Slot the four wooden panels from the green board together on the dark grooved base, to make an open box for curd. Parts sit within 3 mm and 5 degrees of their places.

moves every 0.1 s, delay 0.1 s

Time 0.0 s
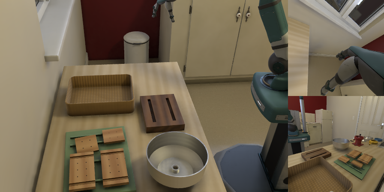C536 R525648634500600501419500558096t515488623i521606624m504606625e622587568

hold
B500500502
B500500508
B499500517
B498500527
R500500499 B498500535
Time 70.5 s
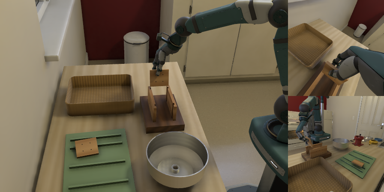C536 R516669530474589462475532591006t515532625i524555625m504552622e609582477

hold
hold
hold
R501500498503497502500
R501500496506495504500
R501502497505497504500
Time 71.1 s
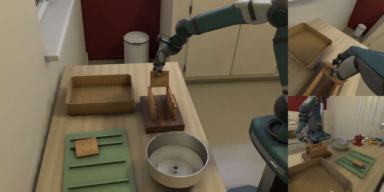C536 R516670530473589463474530592006t515532625i524555625m504552622e609582478

R500504500
R499504502500499500500
R499502501501498499500
R502502500501498499500
R504502500
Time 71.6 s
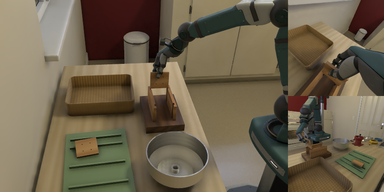C536 R516671530472590466469525592006t515532625i524555625m504552622e610582477

R502501501499501499500
R500501502498501498500
R499502503497503498500
R500502503497504500500
R499503502498502499500
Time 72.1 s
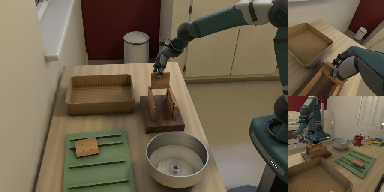C536 R517672531473589464472529592006t516532625i524555625m504552622e609582478

R497505501498500497500
R497504500
hold
hold
hold
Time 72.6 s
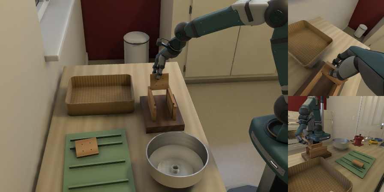C536 R516674531475589462473531591006t516532625i524555625m504552622e607583479

R500502499
R500503497499501500500
R500504495499502500500
R500505495498502500500m500498499
R500503495499502501500t500504499
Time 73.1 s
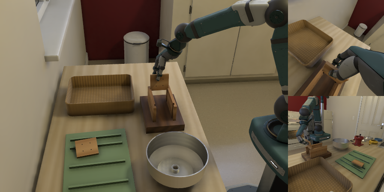C536 R516675529474589461475533591006t515532625i523554625m504552622e607583479

R500501496499502501500
R500500496499502500500
R500499496498502500500
R500499496
hold
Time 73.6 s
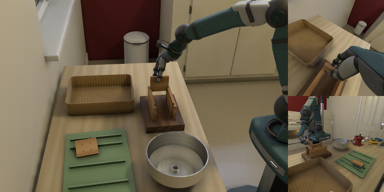C536 R516675527472588460478534591008t515531625i523554625m504554622e608583478

hold
R500500500
hold
hold
hold
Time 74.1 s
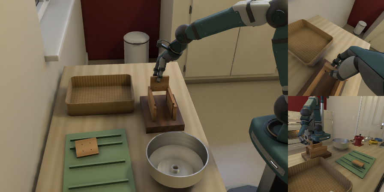C536 R516675528472588461478534591008t515531625i523554625m504554622e608583478

hold
R500503499
R500507498
R500513498
R500517499
R500520499500500500500
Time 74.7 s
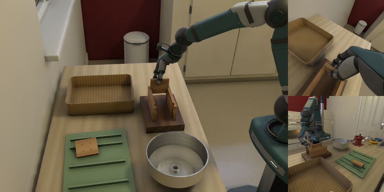C536 R517679527473588460478534591008t515531625i523554625m504554622e607583479

R500521499
R499520499
R499518499
R500514499t500504499i500498499m500498499
R500509499
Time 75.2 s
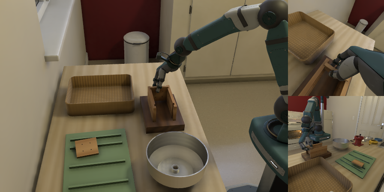C536 R516689527473588461477534591008t515531625i523554625m504554622e603585481

R500505499
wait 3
Rt500502500i500499500m500499500
Rt500501500i500501500m500499500
R500500499t500498500i500502500m500502500
Rt500496500i501504500m500505500
Rt500490499i501514500m500513501
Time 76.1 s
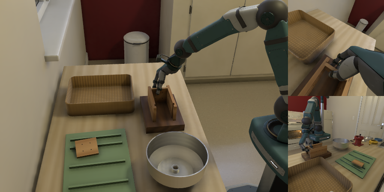C536 R517690527473588460478534591010t515529625i524554624m504554622e602586482

Rt500481499i500524501m500525502
Rt500481499i499525501m500522503
Ri498518501m500518502
Ri497509500
Rt500498500m500505500
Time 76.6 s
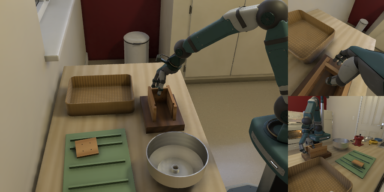C536 R517690527472588460478534591060t515508624i523584626m504583625e602586482

hold
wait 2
R500500499
R500499498
R500497497
R501492497
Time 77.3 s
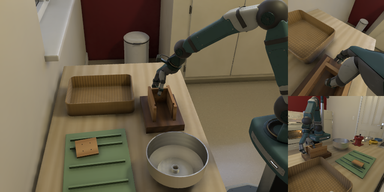C536 R516690527472588460478534591064t515507624i521586625m504586625e602585482

R501485498
R498476496500498500500
R495468493500496499500
R486468482501490498500
R472477465503481496500
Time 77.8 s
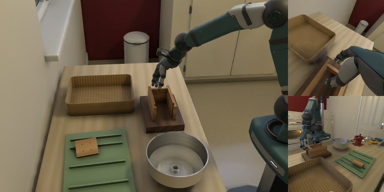C536 R516680525474588460475534591064t515507624i521586625m504586625e606583478

R461490452504474495500
R457502446505472495500
R457509444505471495500
R457512442505471496500
R457512441505472496500
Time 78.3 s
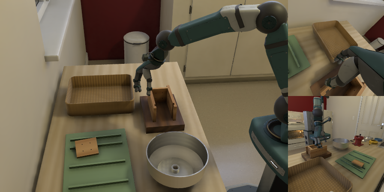C536 R499676502499592461441531574064t515507624i521586625m504586625e596586475

R457512442505473497500
R457512442505473497500
R458512441505473497500
R458512441505473497500
R459513441505474498500
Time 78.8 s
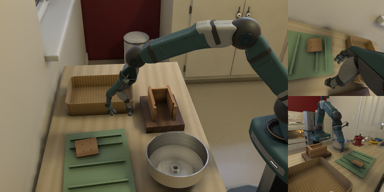C536 R476683470525594477412532535064t515507624i521586625m504586625e573602466

R459514442505474498500
R460514443505475498500
R465519449504479499500
R473526460503484500500
R483526475502489500500
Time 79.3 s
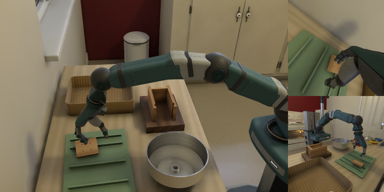C536 R457691443534594499406534498064t515507624i521586625m504586625e554630455

R491521487
R497513495
R500505499500500500500
hold
hold
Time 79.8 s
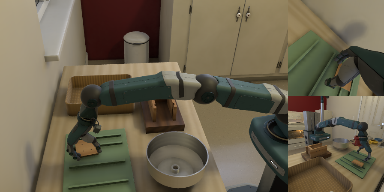C536 R454698438534594502407535492064t515507624i521586625m504586625e551638453

hold
R500506501500500501500
R500513501
R499513502
R498510503
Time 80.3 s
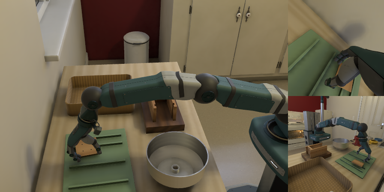C536 R454701438534594502406534491064t515507624i521586625m504586625e551637453

R496506506500501502500
R494503508500501503500
R492501509500501503500
R491501509500501503500
R492501510500502504500
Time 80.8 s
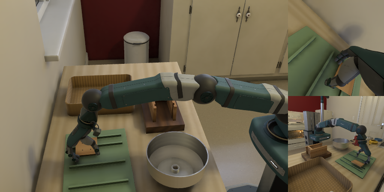C536 R451704442531595502405531493064t515507624i521586625m504586625e550639455

R492500512500502504500
R492496513500502504500
R492494513500502504500
R494493513500502503500
R495497514500502503500
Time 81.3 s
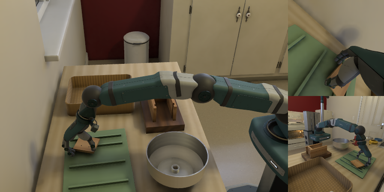C536 R446703448524597501403524496064t515507624i521586625m504586625e550639457

R496500514500502502500
R497500513500502502500
R498500511
R498500509500501501500
R499500506
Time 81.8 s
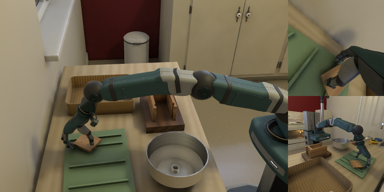C536 R444702454521598500402521499064t515507624i521586625m504586625e550639460

hold
hold
hold
R501500499500500499500
R503499498500500498500
R504499503500501498500
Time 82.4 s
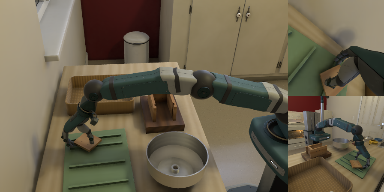C536 R444702455521598500402521499064t515507624i521586625m504586625e550639461

R505499510500502498500
R507500516500503497500
R509499517500504497500
R511499517499504498500
R513499517500504499500
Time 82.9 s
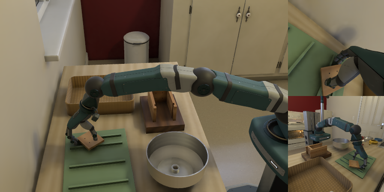C536 R447702461525597498403525503064t515507624i521586625m504586625e551636463

R516499515500503500500
R518499514500503500500
R519499512499504500500
R518500511499504499500
R516500508
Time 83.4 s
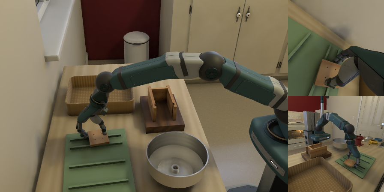C536 R457702469525597495404526510064t515507624i521586625m504586625e558621467

R513500505500502500500
R507500503
hold
hold
R499500500
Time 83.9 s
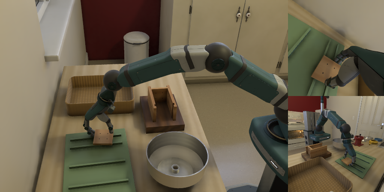C536 R461702471525597494404526512064t515507624i521586625m504586625e560617467

hold
hold
R498500500503492499500t500507500i500494500m500494500
R495500499506485499500t500513500i500488500m500488500
R494501495504488500500t500513500i500488500m500488500
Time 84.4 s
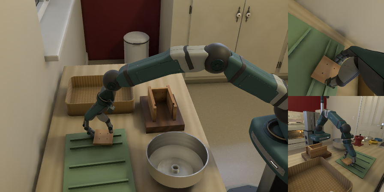C536 R461702471526597497404526509062t515508624i521585625m504585625e560618467

R495500492t500501500i500499500m501500500
R497501491500499500500t501507499i500495499m500498499
R497502492t500502500i500496500m500496500
R498502495t500503500m500495500
R500501498i500500501m500501500
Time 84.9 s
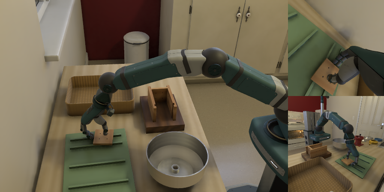C536 R458702467526596503404526499037t515521624i521572625m504573625e558621466

R504501499t501513498i500493499m500497499
R508501500t500502500i500499500m500498500
R513500500t501506499i500495499m500496500
R517500500t500495501i500503500m500500501
R520499499501498498500
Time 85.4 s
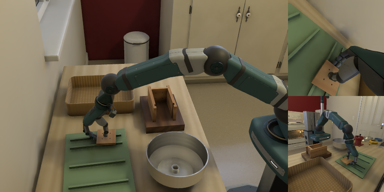C536 R461703467526596503403526499028t515526624i521568625m504571625e560618465

R521499499502495495500
R520499498502492494500
R518499499502492493500
R515499499502493494500
R511499500501494495500
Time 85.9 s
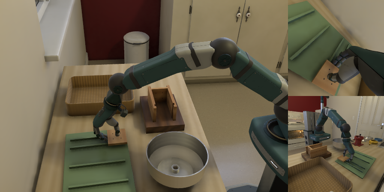C536 R472702467533594509406533491033t515523624i521571625m504571625e564611465

R507499501501496496500
R504500501
R502500501
R502500501500500499500
R502500501
